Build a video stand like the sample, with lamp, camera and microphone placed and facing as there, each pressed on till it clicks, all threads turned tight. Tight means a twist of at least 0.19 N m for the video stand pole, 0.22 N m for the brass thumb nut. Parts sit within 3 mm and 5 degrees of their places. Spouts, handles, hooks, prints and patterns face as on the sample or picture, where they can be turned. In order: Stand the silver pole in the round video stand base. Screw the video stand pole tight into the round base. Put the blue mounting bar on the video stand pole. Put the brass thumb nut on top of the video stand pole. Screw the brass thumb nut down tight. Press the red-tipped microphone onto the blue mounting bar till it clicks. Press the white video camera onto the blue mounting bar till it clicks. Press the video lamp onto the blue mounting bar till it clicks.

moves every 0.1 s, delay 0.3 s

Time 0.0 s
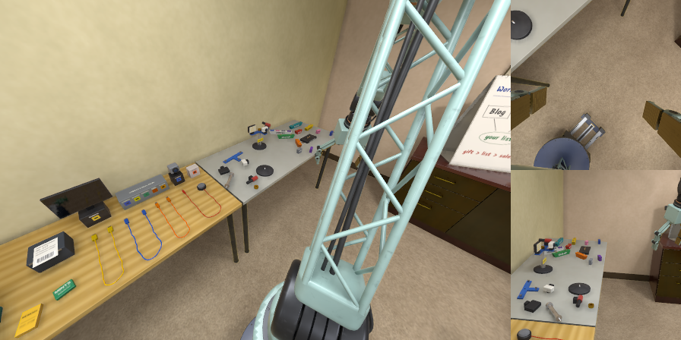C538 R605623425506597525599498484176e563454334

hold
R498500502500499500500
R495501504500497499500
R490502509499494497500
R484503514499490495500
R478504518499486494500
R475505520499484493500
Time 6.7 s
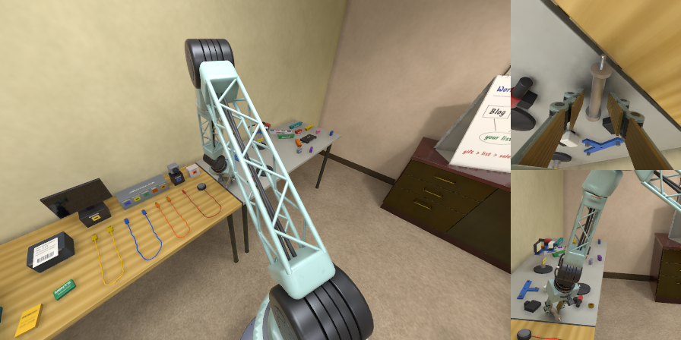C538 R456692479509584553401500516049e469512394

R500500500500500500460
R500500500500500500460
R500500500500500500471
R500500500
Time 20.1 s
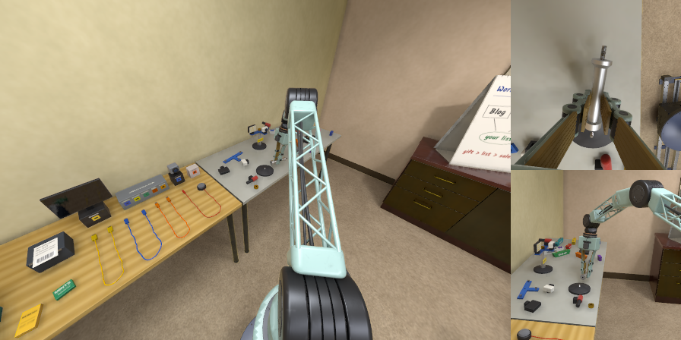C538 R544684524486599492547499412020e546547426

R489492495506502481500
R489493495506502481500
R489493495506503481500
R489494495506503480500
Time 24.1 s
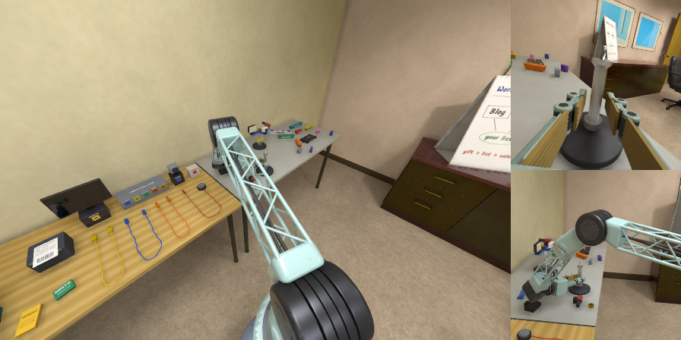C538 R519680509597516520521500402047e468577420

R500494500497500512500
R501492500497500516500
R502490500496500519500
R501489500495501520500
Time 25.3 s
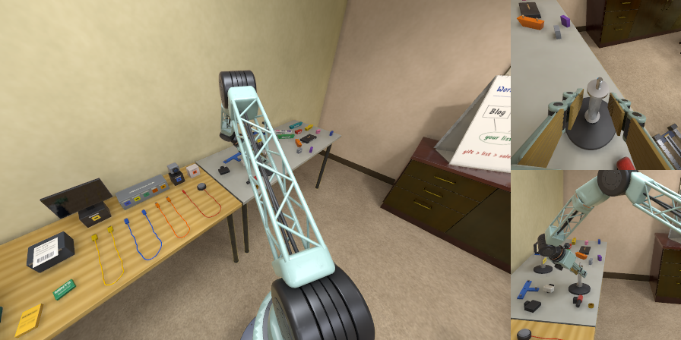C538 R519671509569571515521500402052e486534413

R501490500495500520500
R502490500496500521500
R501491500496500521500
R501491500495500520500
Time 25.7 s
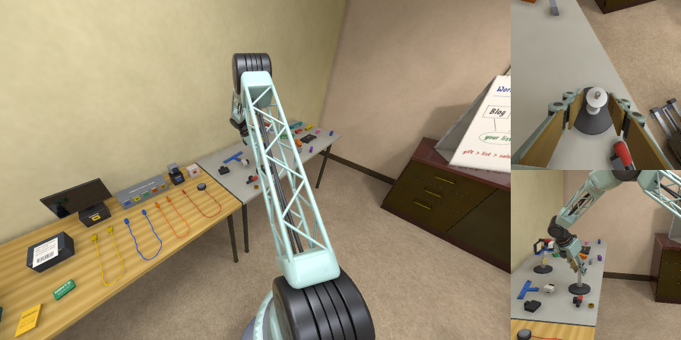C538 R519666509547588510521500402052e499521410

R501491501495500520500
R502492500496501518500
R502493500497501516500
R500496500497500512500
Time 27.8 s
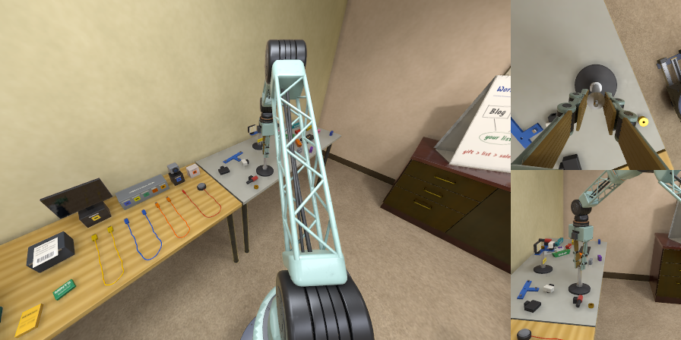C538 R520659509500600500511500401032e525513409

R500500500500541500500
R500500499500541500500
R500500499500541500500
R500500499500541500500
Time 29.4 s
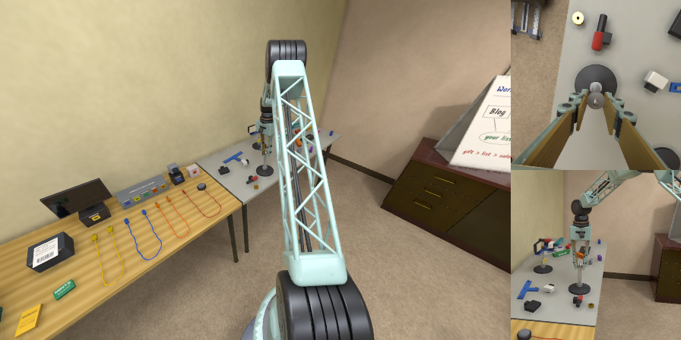C538 R520659509500600500431500572032e525513409

R500500499500540500500
R500500499500541500500
R500500499500541500500
R500500499500541500500
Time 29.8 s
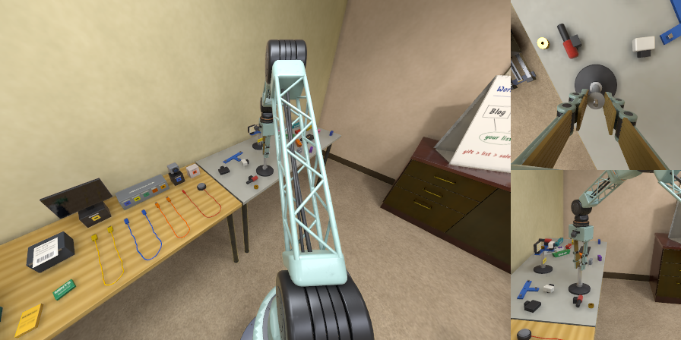C538 R520659509500600500486500599032e525513409

R500500499500541500500
R500500499500541500500
R500500499500541500500
R500500499500541500500
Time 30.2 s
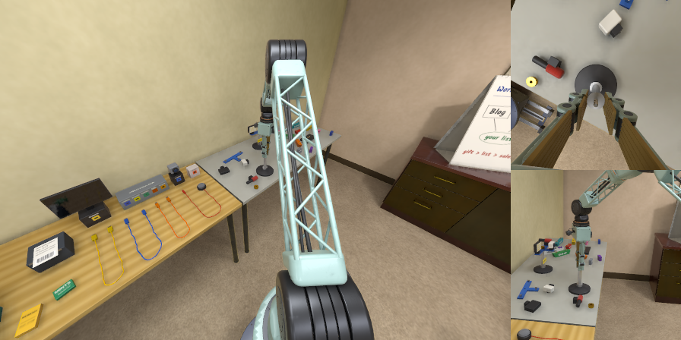C538 R520659509500600500547500588032e525513409

R500500499500538500500
R500500499500525500500
hold
R500500500500501500500
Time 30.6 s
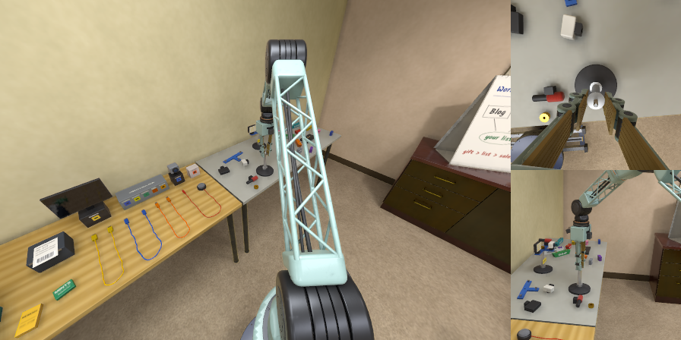C538 R520659509500600500590500544032e525513409

hold
R500500499500500500514
hold
hold
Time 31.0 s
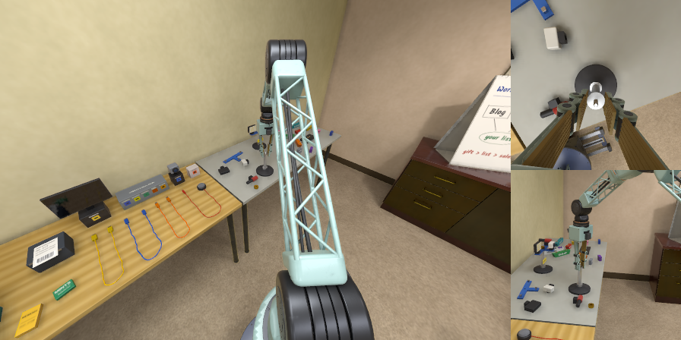C538 R520659509500600500597500523032e525513409

hold
R500500501500498500500
R500500501500484500500
R500500500500469500500
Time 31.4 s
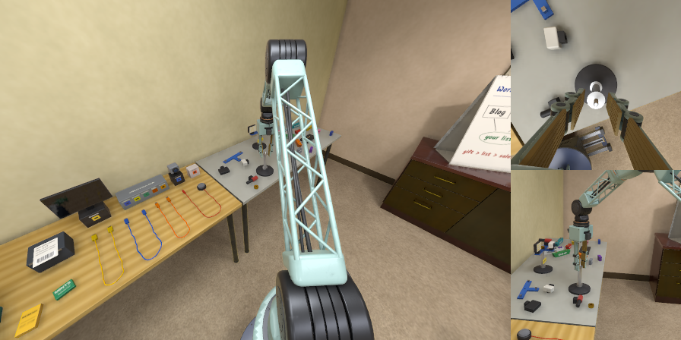C538 R520659509500600500597500523046e525513409

R500500500500462500500
R500500500500460500500
R500500500500460500500
R500500500500460500500
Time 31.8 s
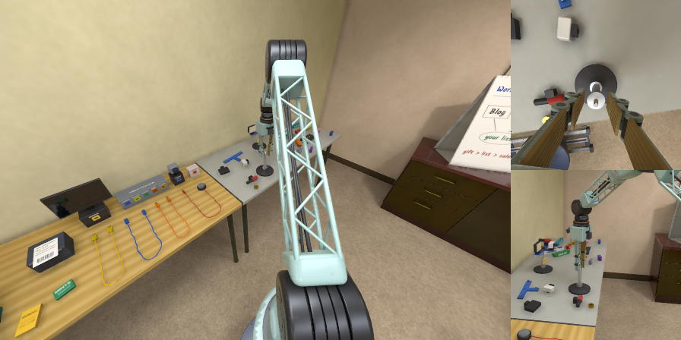C538 R520659509500600500586500552046e525513409

R500500500500460500500
R500500500500460500500
R500500500500460500500
R500500500500461500500
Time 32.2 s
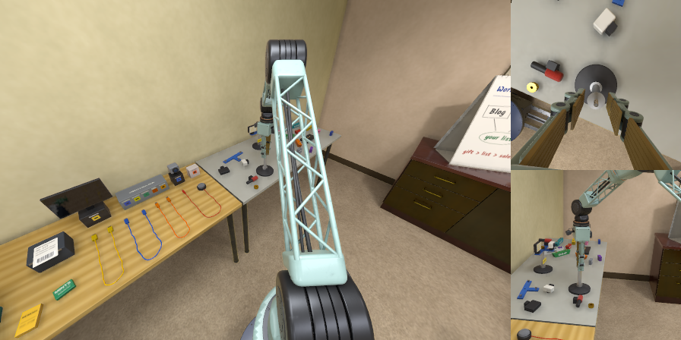C538 R520659509500600500541500591046e525513409

R500500500500461500500
R500500500500460500500
R500500500500460500500
R500500500500461500500
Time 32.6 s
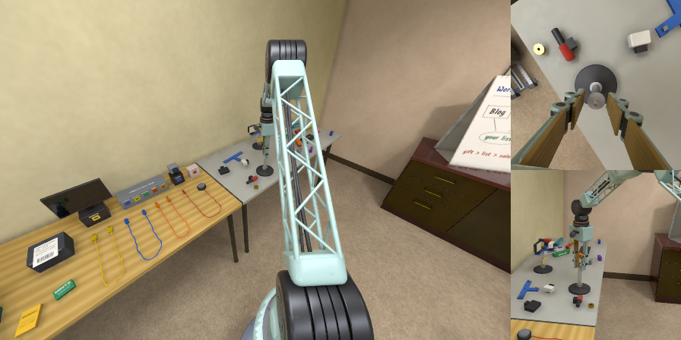C538 R520659509500600500482500598046e525513409

R500500500500461500500
R500500500500460500500
R500500500500460500500
R500500500500460500500
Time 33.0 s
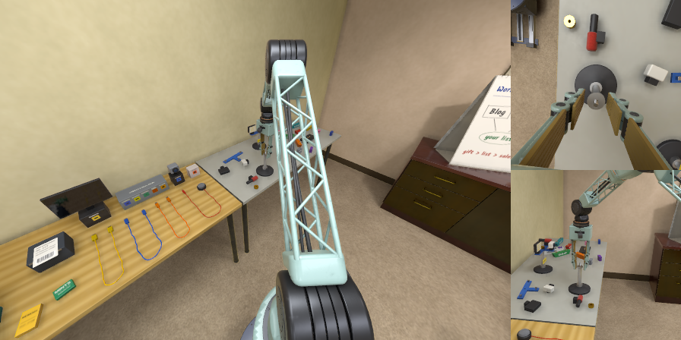C538 R520659509500600500429500570046e525513409

R500500500500461500500
R500500500500461500500
R500500500500460500500
R500500500500460500500
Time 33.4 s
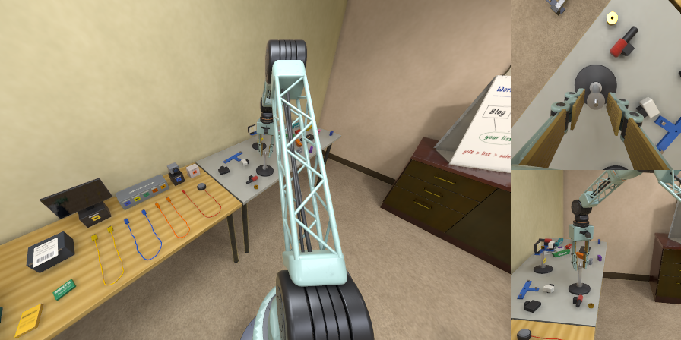C538 R520659509500600500401500517046e525513409

R500500500500460500500
R500500500500461500500
R500500500500461500500
R500500500500460500500
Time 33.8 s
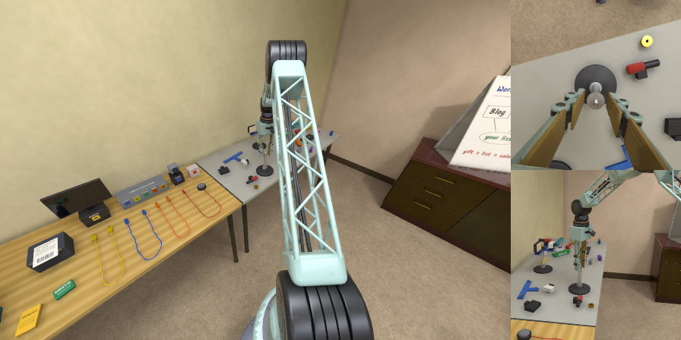C538 R520659509500600500409500457046e525513409

R500500500500460500500
R500501500500460500500
R500501500500461500500
R500500500501461500500
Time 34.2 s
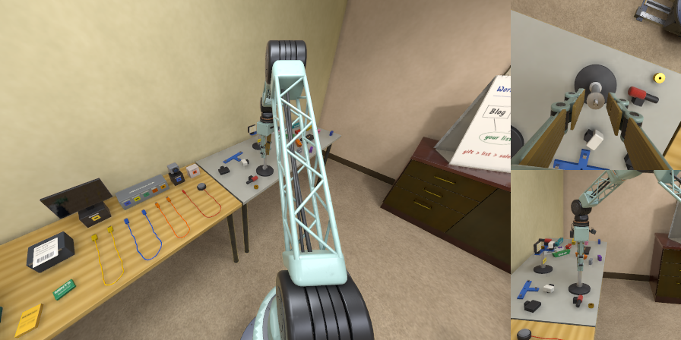C538 R520659509500600500450500413046e525513409

R500499500501460500500
R500499500500460500500
R500500500500461500500
R500501500500461500500
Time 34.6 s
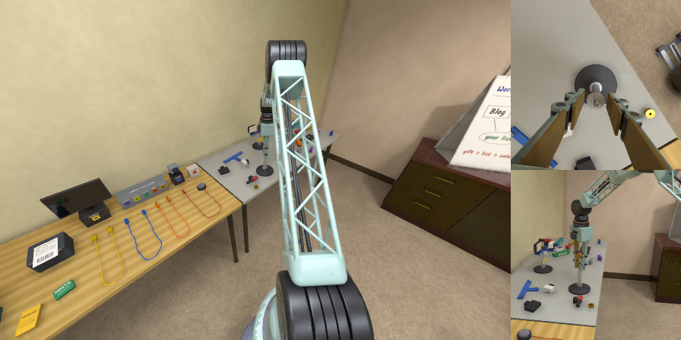C538 R520659509500600500508500400046e525513409

R500500500500460500500
R500500500500460500500
R500500500500461500500
R500500500500461500500
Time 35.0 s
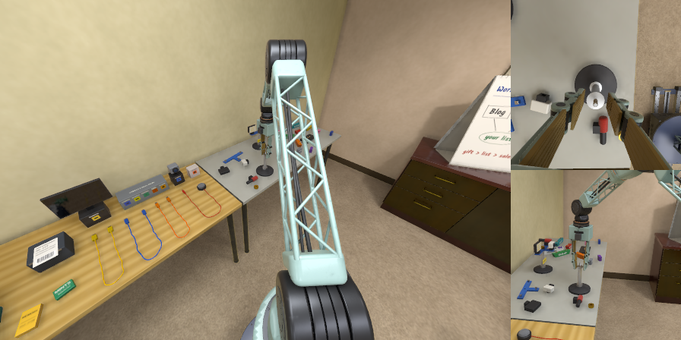C538 R520659509500600500563500423046e525513409

R500500500500462500500
R500500500500475500500
hold
hold
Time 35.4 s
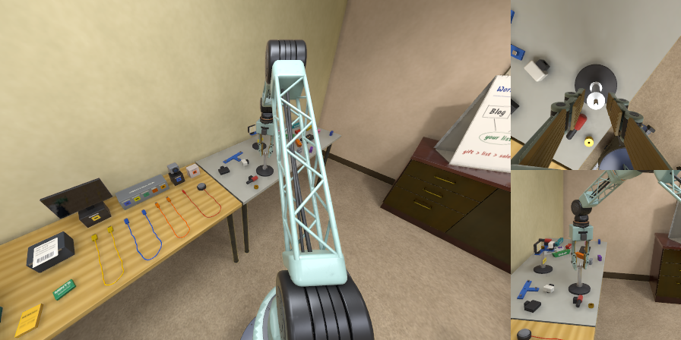C538 R520659509500600500596500472046e525513409

R500500500500501500460
R500500500500500500460
R500500500500500500460
R500500500500500500467
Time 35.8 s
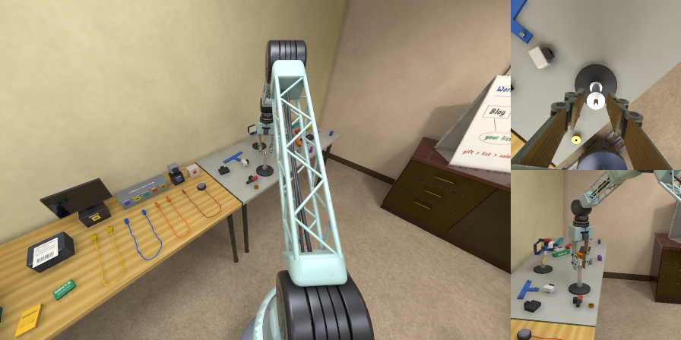C538 R520659509500600500599500487046e525513409

hold
hold
R500500500500502500500
R500500500500516500500
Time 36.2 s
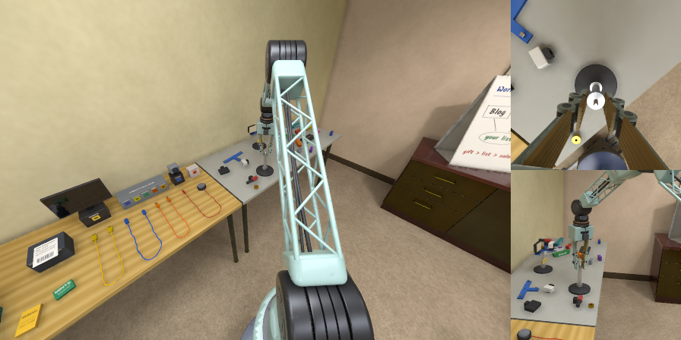C538 R520659509500600500599500487032e525513409

R500500500500531500500
R500500500500538500500
R500500500500539500500
R500500500500540500500
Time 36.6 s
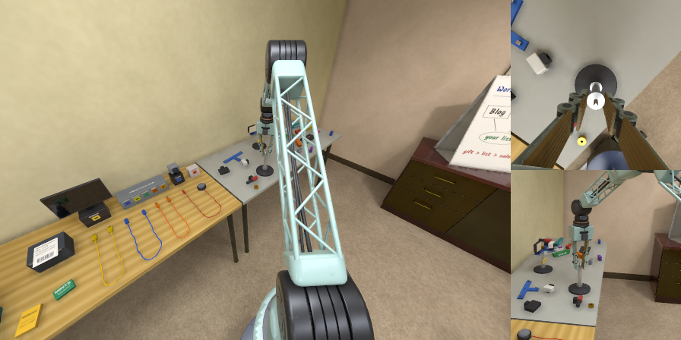C538 R520659509500600500596500470032e525513409

R500500500500540500500
R500500500500539500500
R500500500500539500500
R500500499500540500500
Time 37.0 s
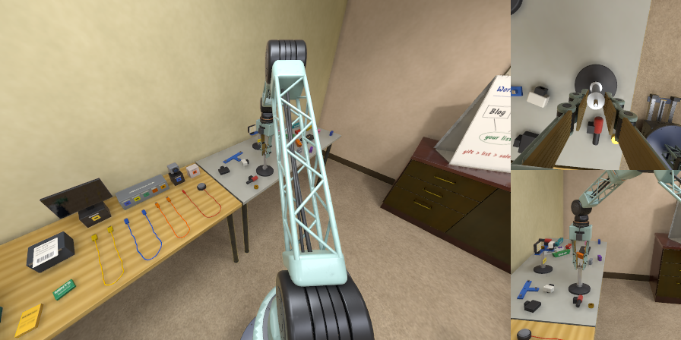C538 R520659509500600500562500421032e525513409

R500500499500540500500
R500500500500540500500
R500500500500540500500
R500500500500539500500
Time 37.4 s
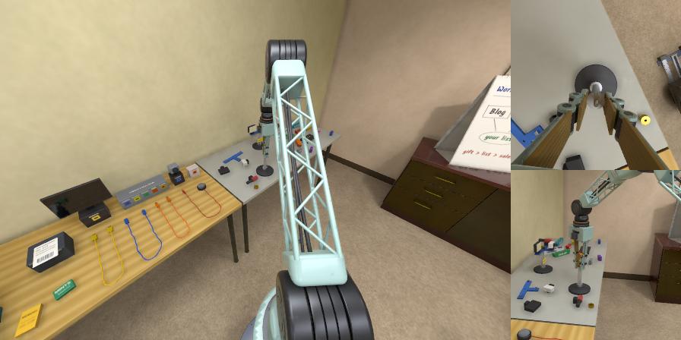C538 R520659509500600500514500401032e525513409

R500500499500539500500
R500500499500540500500
R500500499500540500500
R500500499500540500500
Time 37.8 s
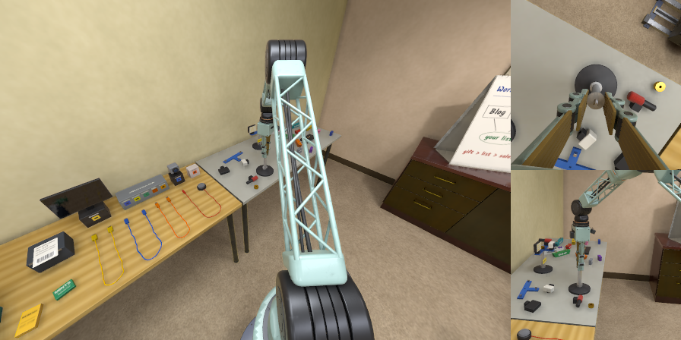C538 R520659509500600500448500414032e525513409

R500500499500539500500
R500500499500539500500
R500500499500540500500
R500500499500540500500
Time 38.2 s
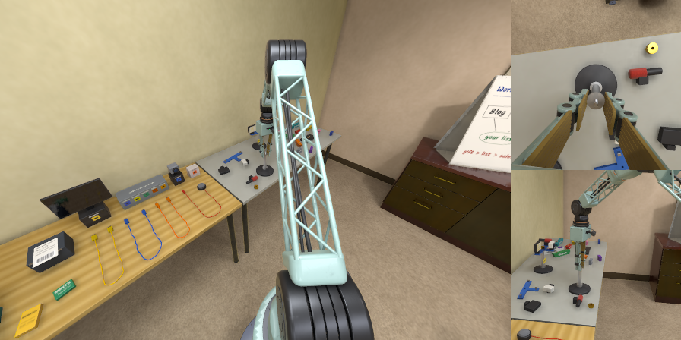C538 R520660509500600500409500459032e525513409

R500500499500539500500
R500500499500540500500
R500500499500540500500
R500500499500540500500
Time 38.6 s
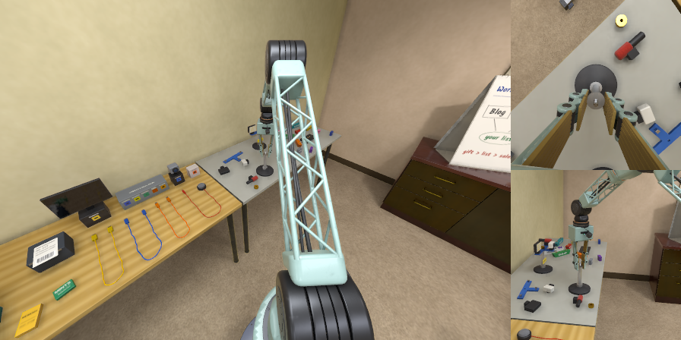C538 R520660509500600500402500518032e525513409

R500500499500539500500
R500500499500539500500
R500500499500540500500
R500500499500540500500
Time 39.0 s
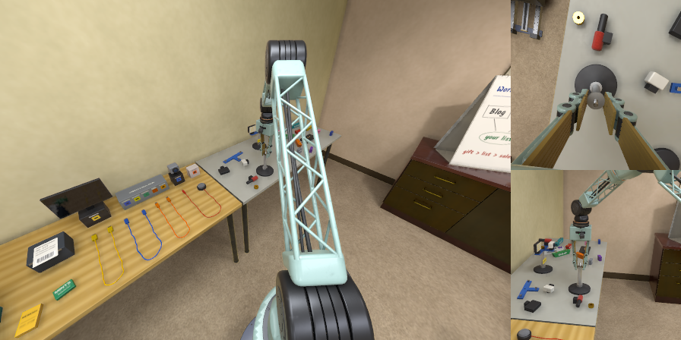C538 R520660509500600500430500571032e525513409

R500500499500540500500
R500500499500540500500
R500500500500540500500
R500500500500539500500
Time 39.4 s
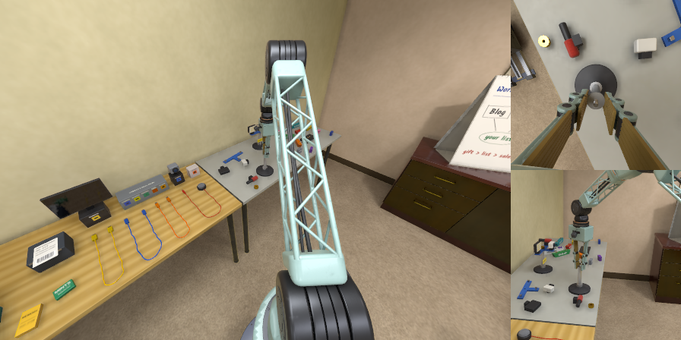C538 R520660509500600500483500599032e525513409

R500500499500539500500
R500500499500540500500
R500500500500540500500
R500500500500539500500
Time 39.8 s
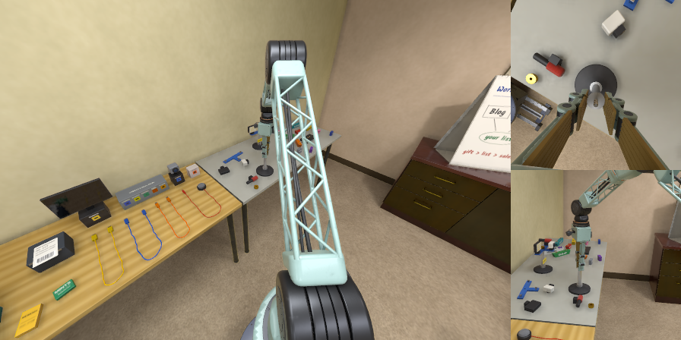C538 R520660509500600500542500591032e525513409

R500500500500540500500
R500500500500538500500
R500500500500524500500
R500500500500509500500
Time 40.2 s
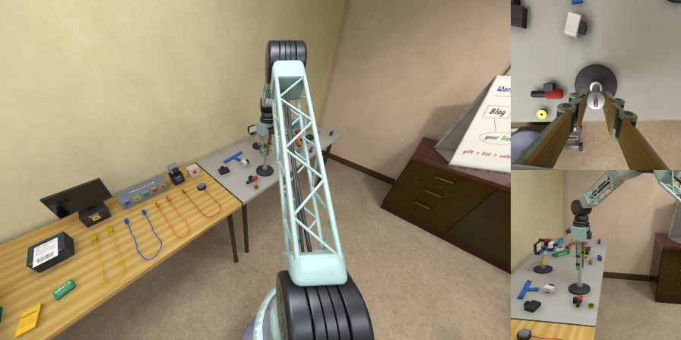C538 R520660509500600500586500551032e525513409

hold
hold
R500500500500500500514
hold
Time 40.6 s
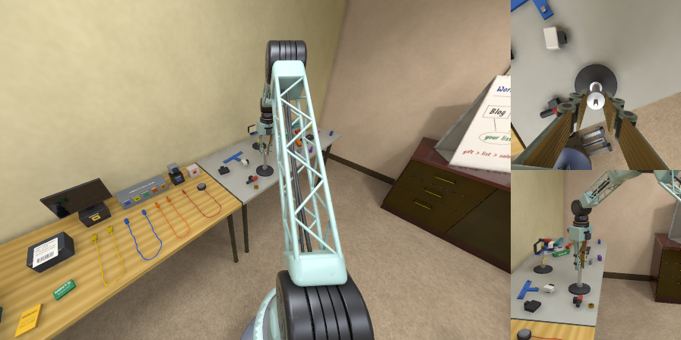C538 R520660509500600500597500523032e525513409

hold
hold
R500500500500498500500
R500500500500484500500
R500500500500469500500
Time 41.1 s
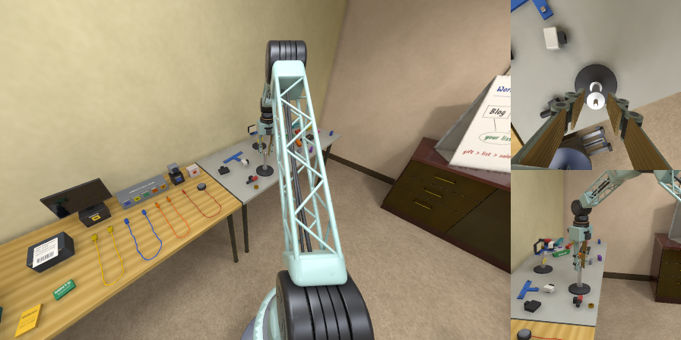C538 R520660509500600500597500523046e525513409

R500500500500462500500
R500500500500460500500
R500500500500460500500
R500500500500460500500
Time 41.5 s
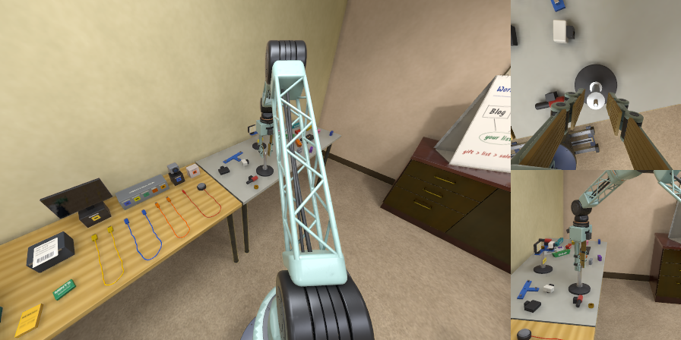C538 R520660509500600500589500545046e525513409

R500500500500460500500
R500500500500461500500
R500500500500461500500
R500500500500460500500
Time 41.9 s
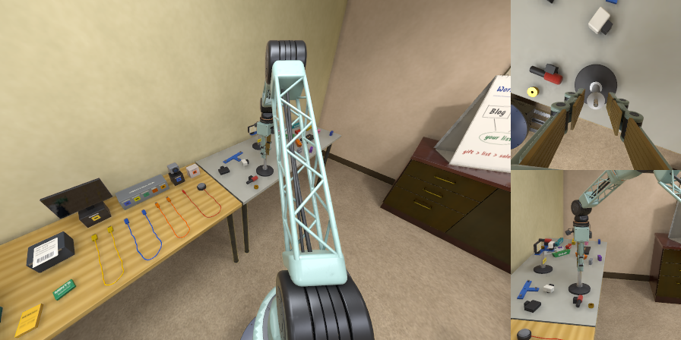C538 R520660509500600500547500588046e525513409

R500500500500460500500
R500500500500460500500
R500500500500461500500
R500500500500461500500
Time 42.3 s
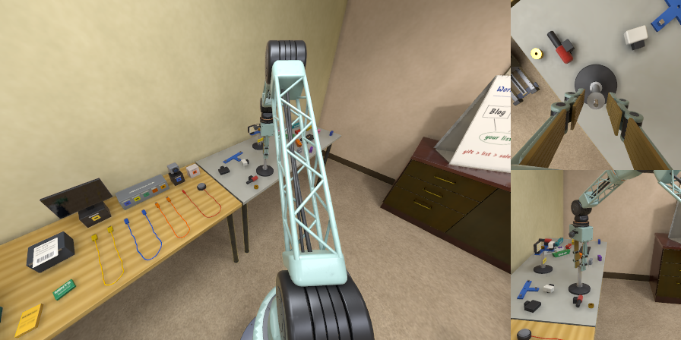C538 R520660509500600500489500599046e525513409

R500500500500461500500
R500500500500460500500
R500500500500460500500
R500500500500461500500
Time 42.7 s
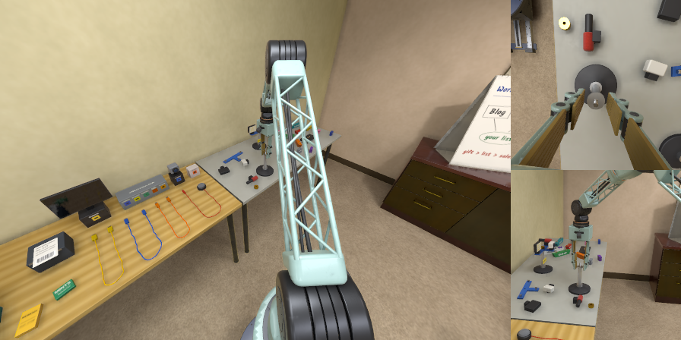C538 R520660509500600500434500575046e525513409

R500500500500461500500
R500500500500460500500
R500500500500460500500
R500500500500460500500
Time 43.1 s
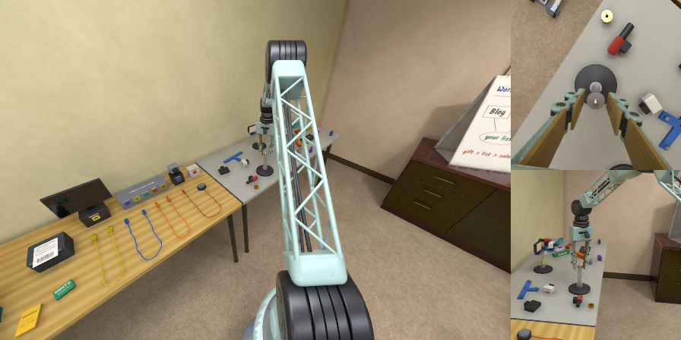C538 R520660509500600500403500524046e525513409

R500500500500461500500
R500500500500461500500
R500500500500460500500
R500500500500460500500
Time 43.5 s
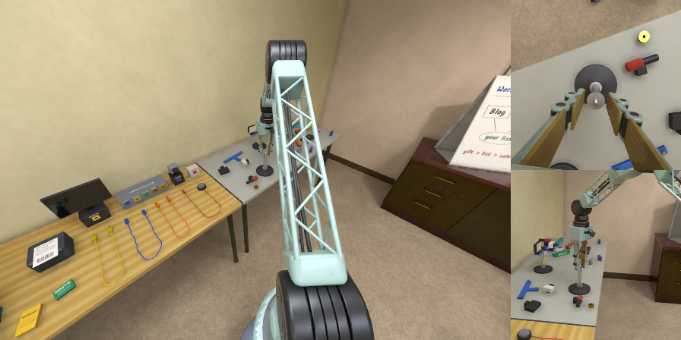C538 R520660509500600500406500465046e525513409

R500500500500461500500
R500500500500461500500
R500500500500460500500
R500500500500460500500
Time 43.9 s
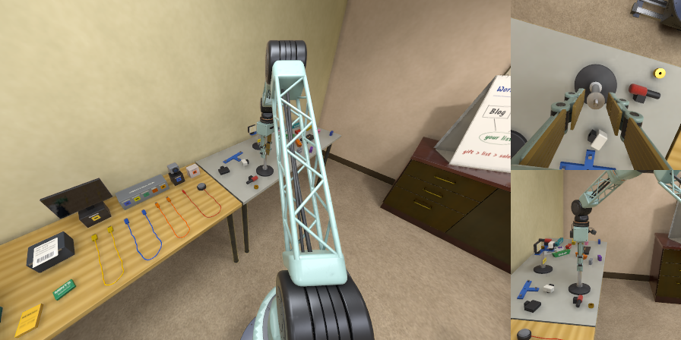C538 R520660509500600500443500418046e525513409

R500500500500461500500
R500500500500461500500
R500500500500460500500
R500500500501460500500
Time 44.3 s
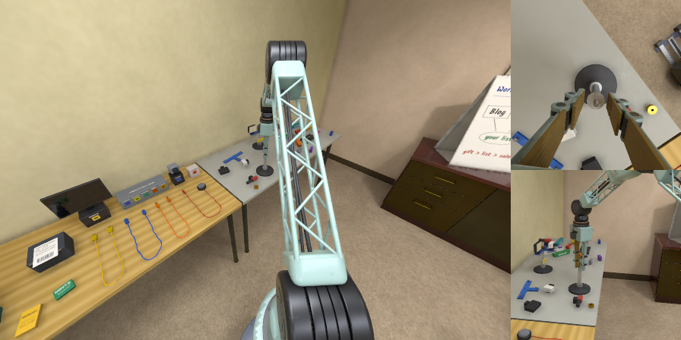C538 R520660509500600500501500400046e525513409

R500500500501461500500
R500500499500461500500
R500500500500460500500
R500500500500460500500
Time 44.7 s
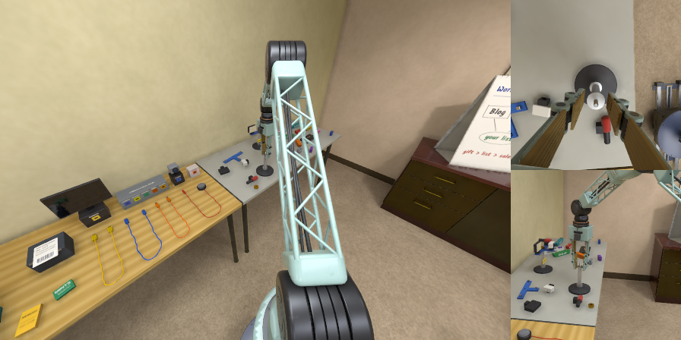C538 R520660509500600500557500418046e525513409

R500500500500462500500
R500500500500476500500
R500500500
R500500500500499500500
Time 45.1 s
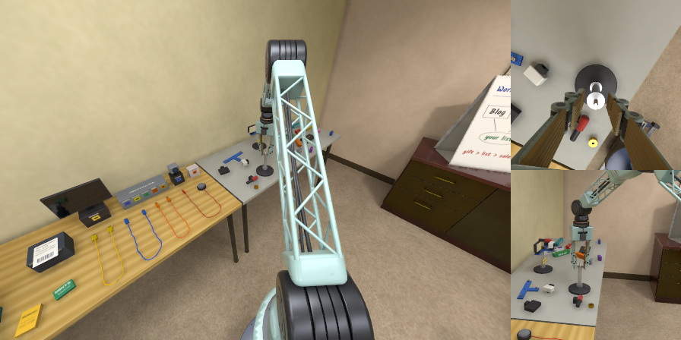C538 R520660509500600500594500466046e525513409

R500501500500500500460
R500500500500500500460
R500499500500501500460
R500500500500501500460
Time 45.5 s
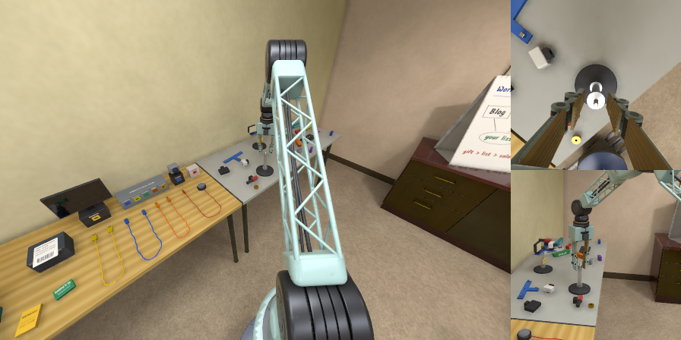C538 R520660509500600500599500487046e525513409

R500500500500500500467
hold
R500500500500502500500
R500500500500515500500
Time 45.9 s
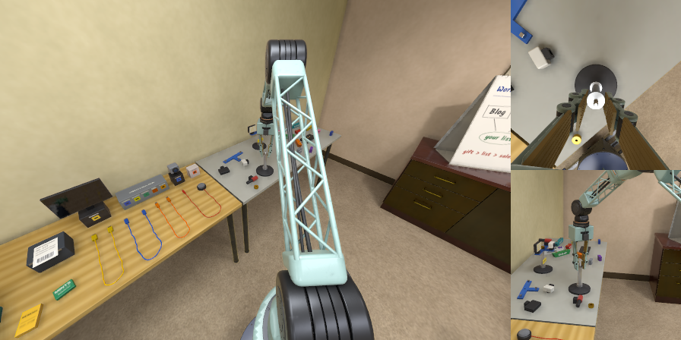C538 R520660509500600500599500486032e525513409

R500500500500530500500
R500500500500539500500
R500500500500540500500
R500500500500539500500
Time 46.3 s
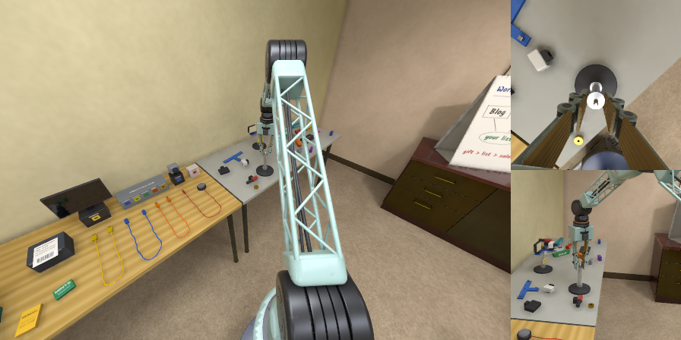C538 R520660509500600500597500477032e525513409

R500500500500540500500
R500500500500540500500
R500500500500540500500
R500500500500540500500
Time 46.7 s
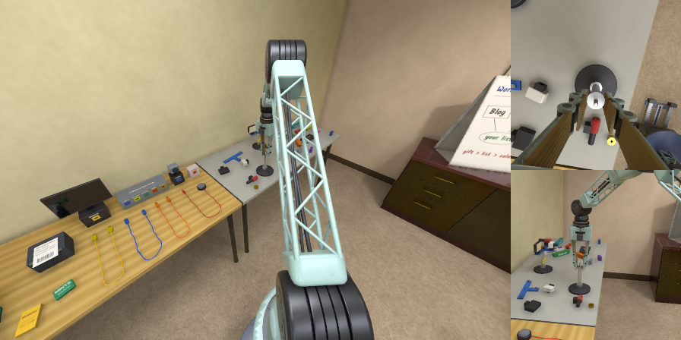C538 R520660509500600500568500427032e525513409

R500500500500539500500
R500500500500539500500
R500500500500540500500
R500500500500540500500
